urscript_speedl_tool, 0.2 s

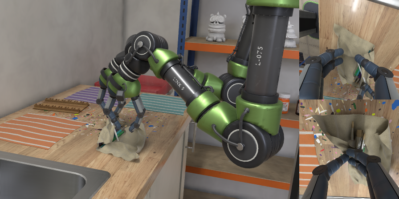R -110 356 1088, -3 100 1, 98 3 -20, 0, tips 0 -8 145, 12 2 146, -12 4 147. L -53 333 921, 5 99 9, -99 3 15, 24, tips 0 21 145, 12 -20 146, -12 -20 146. Base. Camera 1330, 1 27 96, 100 -5 0

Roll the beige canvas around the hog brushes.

speedl(in_tool([-0.009, 0.029, -0.024, 0.00, 0.00, 0.00]), a=5) # right
rq_move(255) # right
set_thumb([0.000, 0.000, 0.000]) # right
set_index([0.000, 0.000, 0.000]) # right
set_middle([0.000, 0.000, 0.000]) # right
speedl(in_tool([0.000, 0.000, 0.000, 0.00, 0.00, 0.00]), a=5) # left
rq_move(206) # left
set_thumb([0.000, 0.000, 0.000]) # left
set_index([0.000, 0.000, 0.000]) # left
set_middle([0.000, 0.000, 0.000]) # left
set_base([0.000, 0.000, 0.00])
